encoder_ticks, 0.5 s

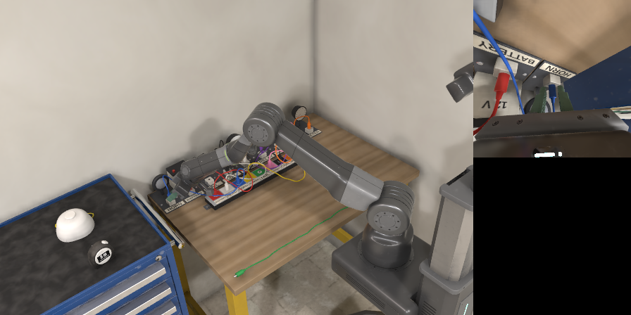R joints -30 67 55 24 17 -31, 765 368 44, 53 44 -73, -64 77 0, 23. Torso joints 465. Base. Camera -547 872 1205, 68 -42 -59, -58 -81 -9
1708,2807,2672,2325,2239,1698,23,465,0,0,2048

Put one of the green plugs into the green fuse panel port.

1697,2752,2724,2195,2255,1854,32,465,0,0,2048
